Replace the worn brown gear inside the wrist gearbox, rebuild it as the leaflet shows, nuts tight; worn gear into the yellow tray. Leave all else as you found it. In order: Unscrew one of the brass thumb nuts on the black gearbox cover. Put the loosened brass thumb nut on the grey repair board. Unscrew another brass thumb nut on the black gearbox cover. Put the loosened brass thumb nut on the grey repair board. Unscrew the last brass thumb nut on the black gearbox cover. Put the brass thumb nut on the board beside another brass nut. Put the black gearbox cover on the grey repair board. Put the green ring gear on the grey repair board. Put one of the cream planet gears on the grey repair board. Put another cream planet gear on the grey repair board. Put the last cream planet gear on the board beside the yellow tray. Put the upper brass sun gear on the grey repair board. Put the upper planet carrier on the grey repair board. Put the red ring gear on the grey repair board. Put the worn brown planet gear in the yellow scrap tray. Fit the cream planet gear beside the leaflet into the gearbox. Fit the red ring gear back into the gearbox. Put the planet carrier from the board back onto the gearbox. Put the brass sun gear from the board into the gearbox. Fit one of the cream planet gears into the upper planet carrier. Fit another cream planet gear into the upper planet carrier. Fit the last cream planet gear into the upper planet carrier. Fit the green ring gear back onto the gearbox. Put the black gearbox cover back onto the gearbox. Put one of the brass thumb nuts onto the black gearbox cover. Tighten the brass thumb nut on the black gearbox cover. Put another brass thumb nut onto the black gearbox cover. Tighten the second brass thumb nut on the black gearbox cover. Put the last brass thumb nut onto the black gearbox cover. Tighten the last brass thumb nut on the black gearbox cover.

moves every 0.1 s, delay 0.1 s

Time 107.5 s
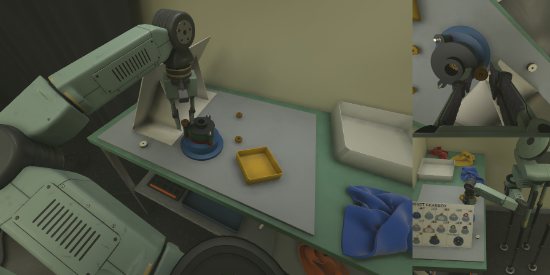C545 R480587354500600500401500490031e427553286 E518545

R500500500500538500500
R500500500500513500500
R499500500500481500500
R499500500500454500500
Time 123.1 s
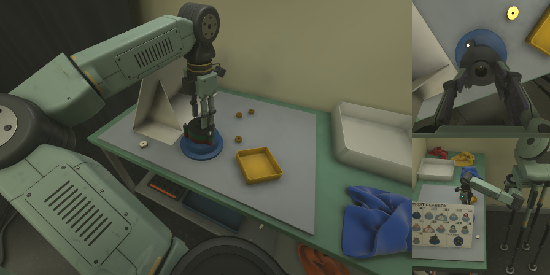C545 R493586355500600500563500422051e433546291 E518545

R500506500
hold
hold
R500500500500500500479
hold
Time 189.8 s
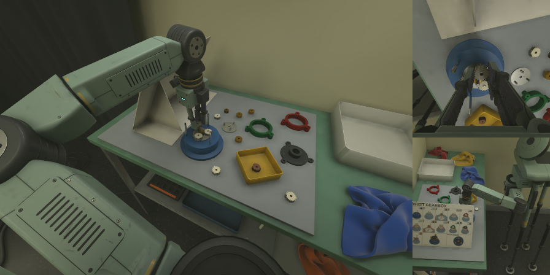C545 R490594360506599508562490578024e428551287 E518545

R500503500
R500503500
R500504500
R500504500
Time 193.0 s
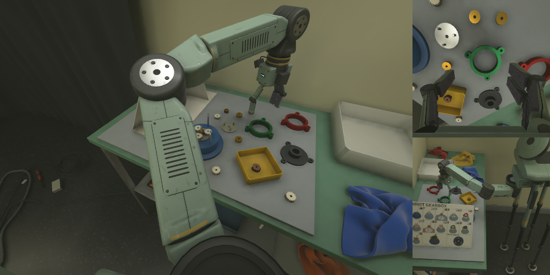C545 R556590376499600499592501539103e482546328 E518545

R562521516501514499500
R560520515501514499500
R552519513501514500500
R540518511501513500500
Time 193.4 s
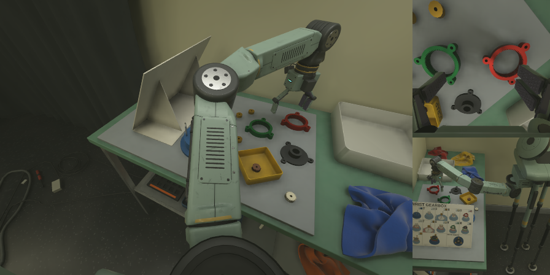C545 R581598382499600499598501519118e508553333 E518545

R526514508501510499500
R516512505502508499500
R507507503
hold
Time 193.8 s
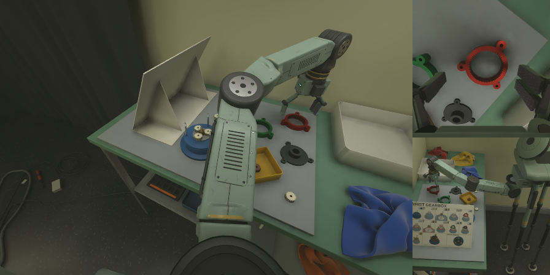C545 R590603384499600500600501507118e517556333 E518545

R500500501500500499500
hold
hold
R500509500
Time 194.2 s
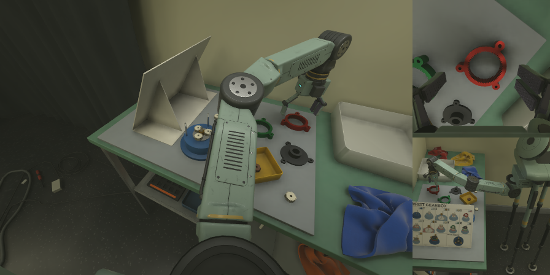C545 R590603384500600500600500507118e516556333 E518545

R500517500
R500521501
R500519500
R500517500
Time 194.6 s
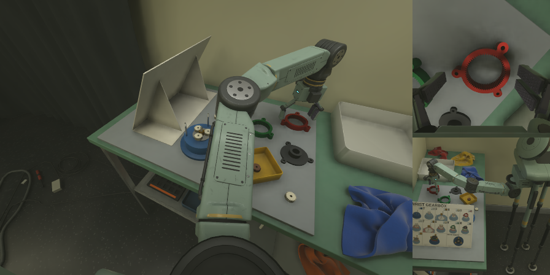C545 R590611384500600500600500507118e515560335 E518545

R499512500
R500506500
hold
hold
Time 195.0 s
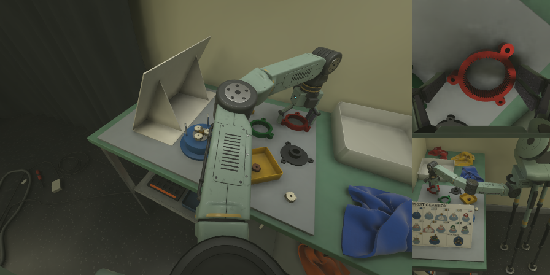C545 R590614384500600500600500507118e514561335 E518545

R500500500500500500478
hold
hold
hold
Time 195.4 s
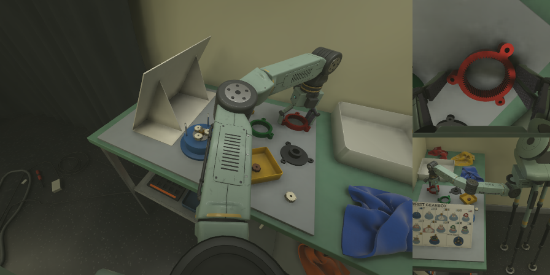C545 R590614384500600500600500507106e514561335 E518545

R500500500
hold
hold
hold
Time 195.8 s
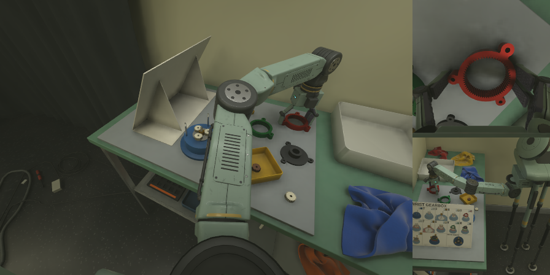C545 R590614384500600500600500507106e514561335 E518545

hold
hold
R495492499
R488485497
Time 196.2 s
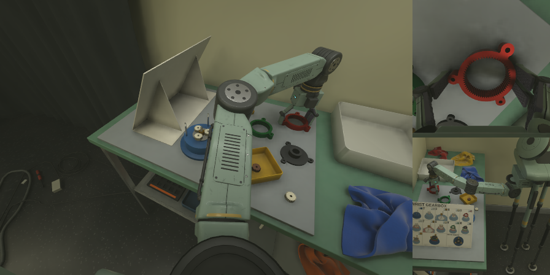C545 R589613384500600500600500507105e513561335 E518545

R477479493
R467477490
R455477487e454488496
R446476484
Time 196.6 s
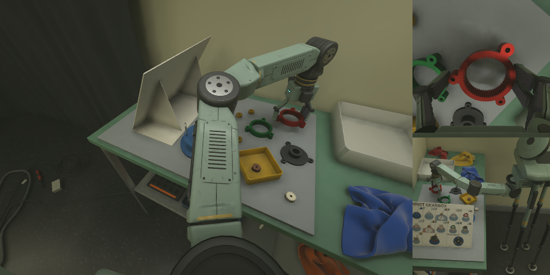C545 R578605381500600501600500507105e504556334 E518545

R441477483
R438476482
R438478481
R439479482
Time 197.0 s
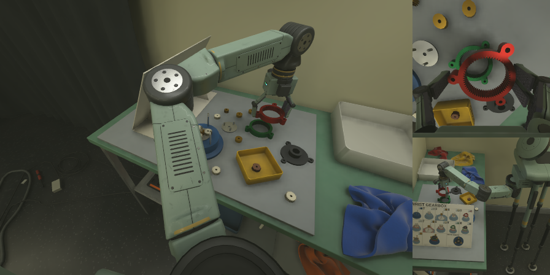C545 R553595374501600501600499507105e479550329 E518545

R439481482
R440483482
R439486482
R438489482
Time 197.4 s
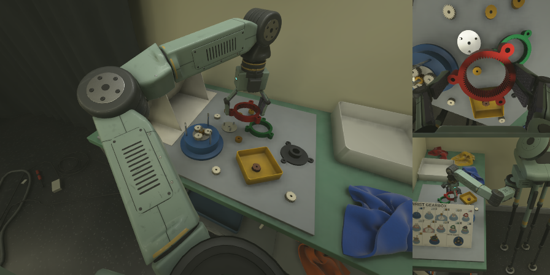C545 R524587365501600501600499507105e452546313 E518545

R438493482e458507466
R442497483
R451500486
R462501489
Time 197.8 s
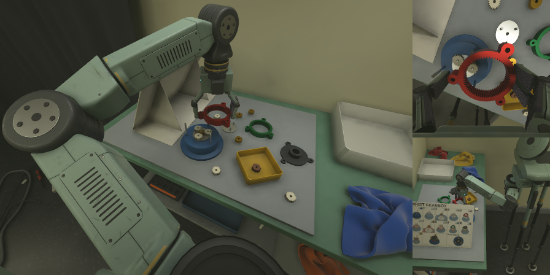C545 R502586358501600500600499507105e438549301 E518545

R473502492
R484503495
R492502498
hold
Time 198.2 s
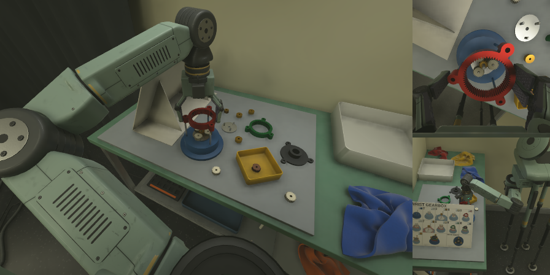C545 R491587355500600500600500507105e431552294 E518545

hold
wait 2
R500501500
R500503499
R500504499
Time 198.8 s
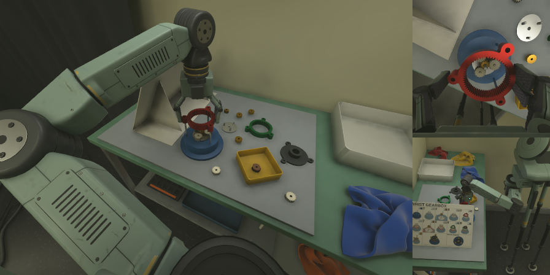C545 R491587355500600500600500507105e431552293 E518545

R500504500
R500503500
R500503500
R500504500
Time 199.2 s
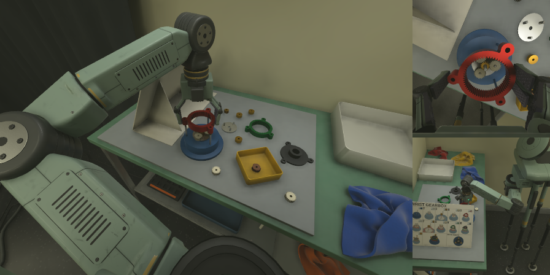C545 R491589355500600500600500507105e431553293 E518545

R500505500
R500505500
R500504500
R500504500
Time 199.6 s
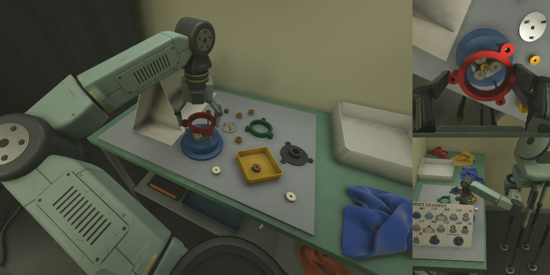C545 R491591355500600500600500507105e430554293 E518545

R500503500
R500503500
R500504500
R500505500
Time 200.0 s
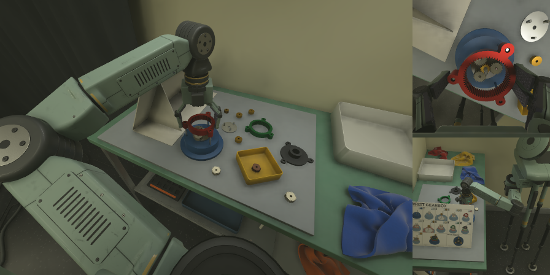C545 R491593355500600500600500507105e430555293 E518545

R500505500
R500505500
R500505500
R500506500
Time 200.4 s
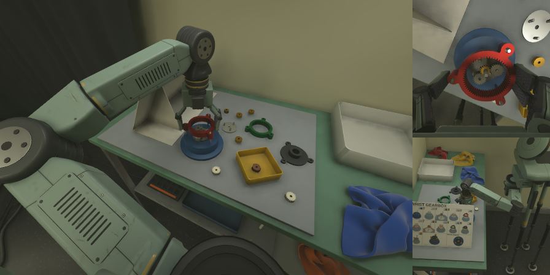C545 R491595355500600500600500507105e429556293 E518545

R500506500
R500505500
R500504500
R500504500
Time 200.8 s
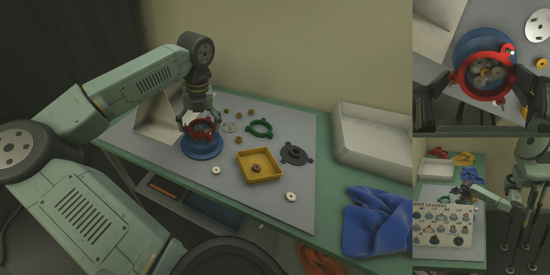C545 R491598355500600500600500507105e429557293 E518545

R500504500
R500503500
R500503499
R500504499
